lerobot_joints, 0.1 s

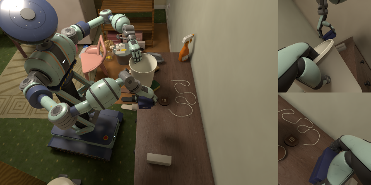R joints 106 34 -89 80 84 -76 32, 656 -158 234, -11 -4 -99, 96 26 -12, 64, tips 15 9 124, 21 88 125, 4 88 125, -12 89 122. L joints 84 67 -74 115 108 -37 -18, 532 161 210, 23 -39 -89, -47 76 -45, 0, tips 15 -40 123, 22 -57 124, 4 -50 125, -13 -51 122. Torso joints 306. Camera 769 -703 1043, -15 59 -80, 98 21 -3
{"right_j1.pos": 105.5, "right_j2.pos": 34.0, "right_j3.pos": -88.8, "right_j4.pos": 79.5, "right_j5.pos": 84.4, "right_j6.pos": -75.9, "right_j7.pos": 31.9, "right_grip.pos": 67, "right_thumb_x.pos": 14.8, "right_thumb_y.pos": 9.0, "right_thumb_z.pos": 124.4, "right_index_x.pos": 20.6, "right_index_y.pos": 88.2, "right_index_z.pos": 125.5, "right_middle_x.pos": 3.9, "right_middle_y.pos": 88.1, "right_middle_z.pos": 125.2, "right_ring_x.pos": -12.2, "right_ring_y.pos": 88.8, "right_ring_z.pos": 122.0, "left_j1.pos": 83.5, "left_j2.pos": 66.7, "left_j3.pos": -74.0, "left_j4.pos": 114.6, "left_j5.pos": 108.1, "left_j6.pos": -37.3, "left_j7.pos": -17.6, "left_grip.pos": 0, "left_thumb_x.pos": 15.4, "left_thumb_y.pos": -40.4, "left_thumb_z.pos": 123.4, "left_index_x.pos": 21.7, "left_index_y.pos": -56.9, "left_index_z.pos": 123.9, "left_middle_x.pos": 4.2, "left_middle_y.pos": -50.2, "left_middle_z.pos": 124.5, "left_ring_x.pos": -12.5, "left_ring_y.pos": -50.8, "left_ring_z.pos": 121.5, "t1.pos": 306.4}

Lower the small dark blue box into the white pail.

{"right_j1.pos": 108.8, "right_j2.pos": 28.7, "right_j3.pos": -88.0, "right_j4.pos": 76.1, "right_j5.pos": 88.4, "right_j6.pos": -78.8, "right_j7.pos": 29.8, "right_grip.pos": 52, "right_thumb_x.pos": 14.4, "right_thumb_y.pos": 22.7, "right_thumb_z.pos": 123.5, "right_index_x.pos": 20.5, "right_index_y.pos": 81.2, "right_index_z.pos": 125.7, "right_middle_x.pos": 4.0, "right_middle_y.pos": 83.7, "right_middle_z.pos": 124.6, "right_ring_x.pos": -12.1, "right_ring_y.pos": 86.9, "right_ring_z.pos": 122.1, "left_j1.pos": 83.3, "left_j2.pos": 66.9, "left_j3.pos": -73.9, "left_j4.pos": 114.7, "left_j5.pos": 108.2, "left_j6.pos": -37.0, "left_j7.pos": -17.9, "left_grip.pos": 0, "left_thumb_x.pos": 12.0, "left_thumb_y.pos": -59.3, "left_thumb_z.pos": 115.0, "left_index_x.pos": 20.4, "left_index_y.pos": -47.7, "left_index_z.pos": 120.7, "left_middle_x.pos": 4.9, "left_middle_y.pos": -40.4, "left_middle_z.pos": 118.7, "left_ring_x.pos": -11.6, "left_ring_y.pos": -48.0, "left_ring_z.pos": 120.5, "t1.pos": 306.8}
